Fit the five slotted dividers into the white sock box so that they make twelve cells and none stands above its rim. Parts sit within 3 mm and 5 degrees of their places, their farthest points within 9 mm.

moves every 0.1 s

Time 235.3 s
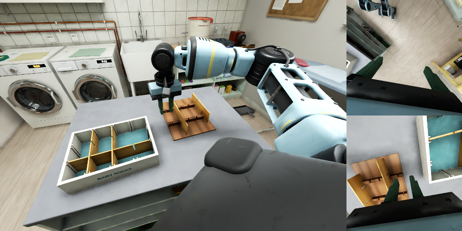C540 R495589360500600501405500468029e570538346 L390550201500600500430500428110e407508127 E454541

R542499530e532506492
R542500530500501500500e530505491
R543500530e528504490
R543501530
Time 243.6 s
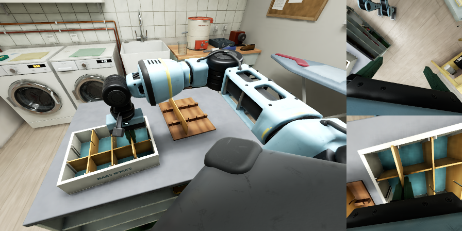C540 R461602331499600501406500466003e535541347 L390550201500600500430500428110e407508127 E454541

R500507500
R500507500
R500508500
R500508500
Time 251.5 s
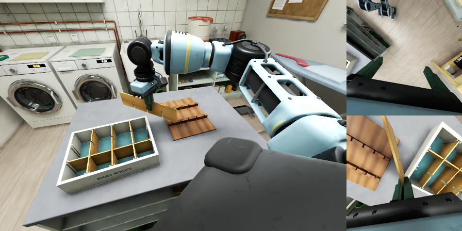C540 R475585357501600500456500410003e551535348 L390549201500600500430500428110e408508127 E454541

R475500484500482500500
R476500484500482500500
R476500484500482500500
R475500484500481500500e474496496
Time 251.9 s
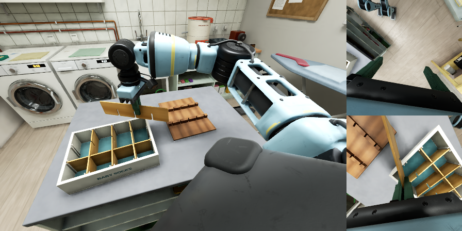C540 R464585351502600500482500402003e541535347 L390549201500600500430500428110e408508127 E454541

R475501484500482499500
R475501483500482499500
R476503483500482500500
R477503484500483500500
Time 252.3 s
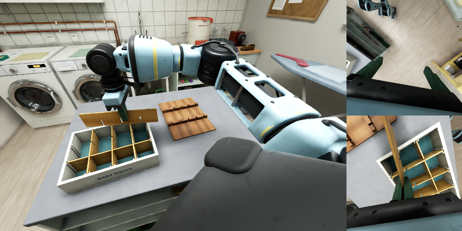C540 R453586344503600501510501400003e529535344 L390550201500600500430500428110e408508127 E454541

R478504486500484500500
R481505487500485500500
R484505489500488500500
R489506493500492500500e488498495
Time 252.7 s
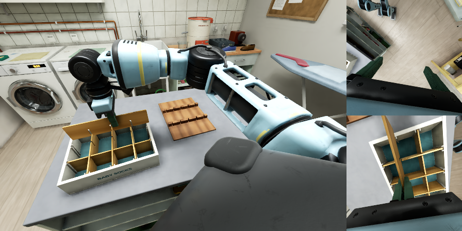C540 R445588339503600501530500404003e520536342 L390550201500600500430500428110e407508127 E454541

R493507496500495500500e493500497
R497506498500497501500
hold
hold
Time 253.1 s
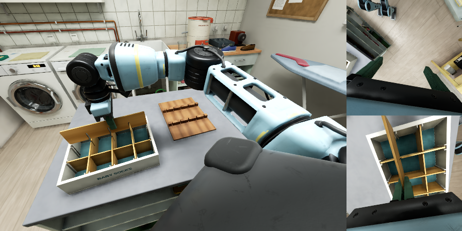C540 R444590338502600502533501406003e519536341 L390549201500600500430500428110e408508127 E454541

hold
hold
R500503500500500499500
R500507500
R500509500501500499500
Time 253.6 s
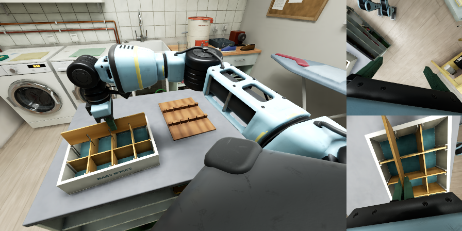C540 R444592338503600502533500406003e518537341 L390549201500600500430500428110e408508127 E454541

R500509500
R499508499
R498508499
R498508499
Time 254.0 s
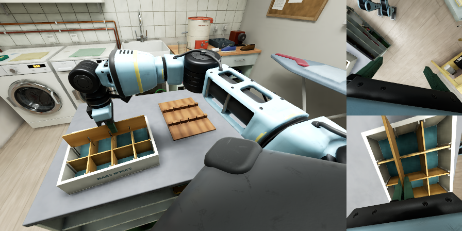C540 R443595338503600502533501406003e518539341 L390549201500600500430500428110e407508127 E454541

R500510500499500500500
R501512500499500501500
R502515500499500502500
R502514500
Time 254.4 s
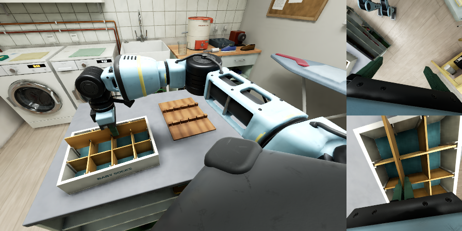C540 R444599337500600501533501406003e519542342 L390549201500600500430500428110e408508127 E454541

R501512501500500501500
R501508501
hold
hold
hold
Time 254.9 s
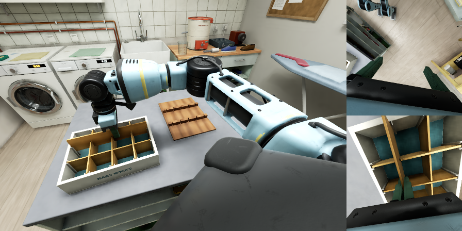C540 R444602338499600501533501406003e520543342 L390549201500600500430500428110e408508127 E454541

R500502501
R501503501
R501505500
R500506500
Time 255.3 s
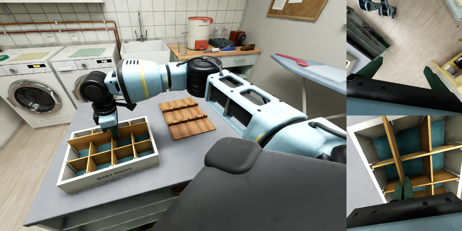C540 R444603338499600501533501406003e521544342 L390549201500600500430500428110e408508127 E454541

R500507500
R500507500
R500507501
R500507501
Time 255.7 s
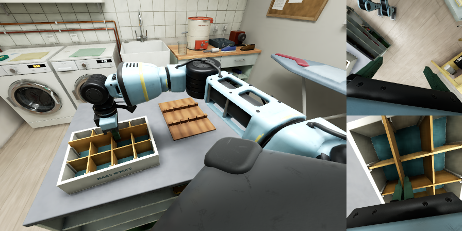C540 R444605338499600501533501406003e520545342 L390549201500600500430500428110e407508127 E454541

R500507501e500501500
R500507501e500500500
R500507501e501502500
R500506501e501503500
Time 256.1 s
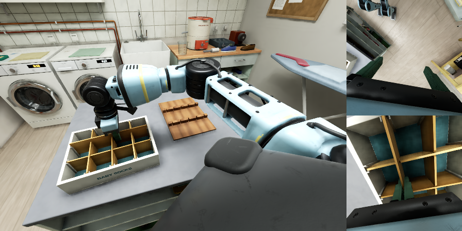C540 R444607338499600501533501406003e520545342 L390549201500600500430500428110e408508127 E454541

R500507501e498502499
R500507500
R500507501
R500508501
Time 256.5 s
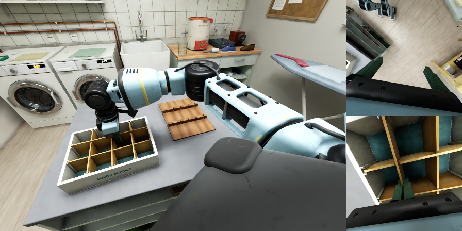C540 R443610338499600501533501406003e520547342 L390550201500600500430500428110e407508127 E454541

R500507501
R500506500
R500505500
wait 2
R500503500500500499526
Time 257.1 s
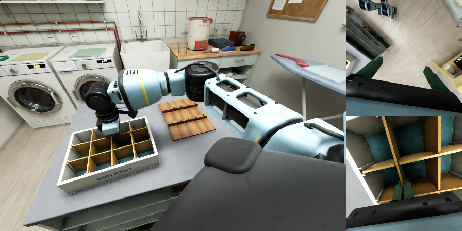C540 R443611338499600501533501406003e520547342 L390550201500600500430500428110e407508127 E454541

R500501500
hold
R500496501
R500492500
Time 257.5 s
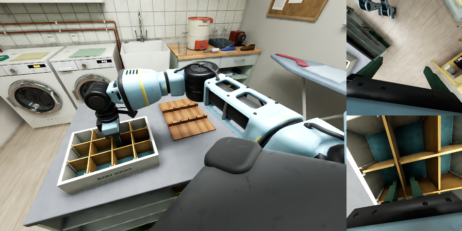C540 R444610338500600501533501406029e519547342 L390550201500600500430500428110e407508127 E454541

R500486500
R500476500
R500465501
R500459501e501477499
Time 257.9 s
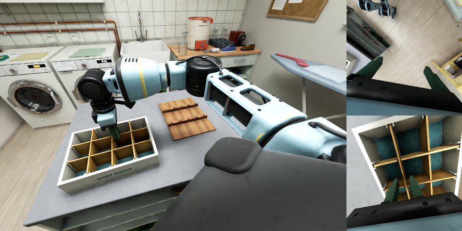C540 R444598338500600501533501406029e520543342 L390550201500600500430500428110e407508127 E454541

R499457501
R499462500
R500469500
R500479500
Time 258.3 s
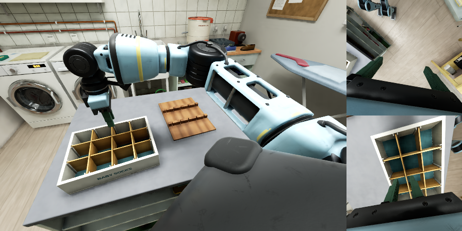C540 R444582338500600501533501406029e520534341 L390550201500600500430500428110e408508127 E454541

R500487500
R500494500
R500498500
hold
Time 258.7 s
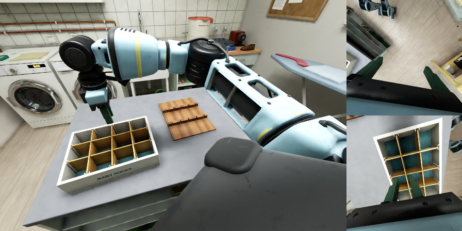C540 R444580338500600501533501406029e520533341 L390550201500600500430500428110e408508127 E454541

hold
hold
hold
hold
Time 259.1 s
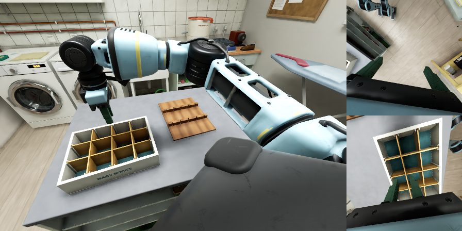C540 R444580338500600501533501406029e520533341 L390550201500600500430500428110e408508127 E454541

hold
hold
hold
hold
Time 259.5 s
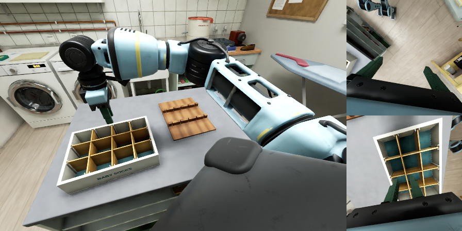C540 R444580338500600501533501406029e520533341 L390550201500600500430500428110e408508127 E454541

done
